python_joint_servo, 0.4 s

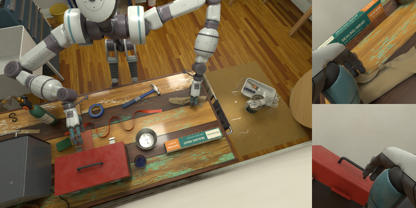R joints 82 62 -60 131 10 -58 68, 731 -184 213, 56 10 -82, 81 15 57, 90, tips 21 2 153, 30 113 155, 5 113 155. L joints 52 114 -68 126 14 -10 81, 439 564 35, 3 0 -100, -100 8 -3, 83, tips 21 -6 153, 30 -110 154, 6 -110 154. Torso joints 387. Base. Camera 1040 237 1192, -44 4 -90, 7 100 0
right.servo_j([1.423, 1.087, -1.039, 2.286, 0.181, -1.005, 1.195])
right.gripper.move(0.090)
right.move_thumb(0.021, 0.002, 0.153)
right.move_index(0.030, 0.113, 0.155)
right.move_middle(0.005, 0.113, 0.155)
left.servo_j([0.906, 1.992, -1.180, 2.197, 0.253, -0.179, 1.415])
left.gripper.move(0.083)
left.move_thumb(0.021, -0.006, 0.153)
left.move_index(0.030, -0.110, 0.154)
left.move_middle(0.006, -0.110, 0.154)
torso.move(0.387)
base.move(0.000, 0.000, 0.000)

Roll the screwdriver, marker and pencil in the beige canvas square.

right.move_thumb(0.021, 0.002, 0.154)
left.servo_j([0.927, 1.968, -1.207, 2.186, 0.235, -0.191, 1.414])
